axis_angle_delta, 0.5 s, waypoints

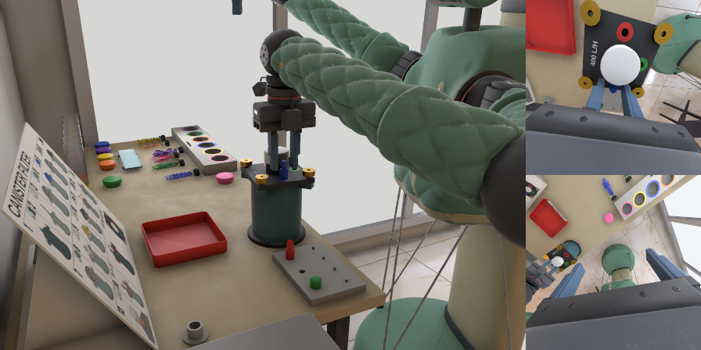R 609 -122 458, 0 0 -100, -9 -100 0, 110. L 546 243 180, 0 0 -100, -98 -22 0, 31. Base. Camera 674 1056 481, -10 -92 -37, -99 11 -1

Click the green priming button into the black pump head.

right position: 0.0 -0.1 0.0
left position: -0.7 4.3 2.1; rotation: -0.86 0.51 -0.06 0.1; gripper: 3.6
base: 0.0 0.0 0.0
